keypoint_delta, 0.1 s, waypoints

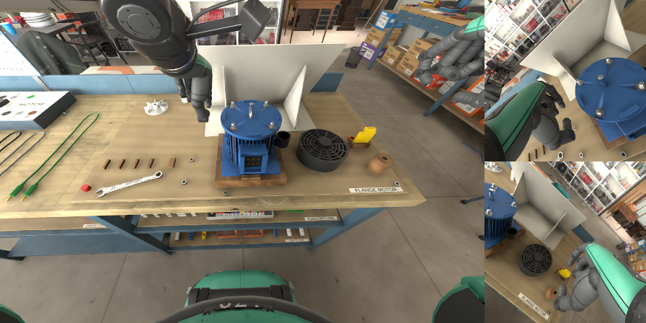R 317 136 249, 0 100 1, -20 -1 98, 24, tips 16 20 106, 17 74 107, 7 43 74, -10 40 66, -21 39 60. L -75 207 300, 0 100 -1, 2 -1 -100, 11, tips 17 -28 106, 17 -65 108, 6 -44 74, -10 -40 66, -21 -39 59. Base. Head -2 43. Camera 412, 0 78 63, 100 -1 0

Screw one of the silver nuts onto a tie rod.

R502501500497500504498500495t500500500i499500500m500500500r500500499l500500499 L458558513495501495504501504t500501501i500499500m500500500l499499499 B500500500
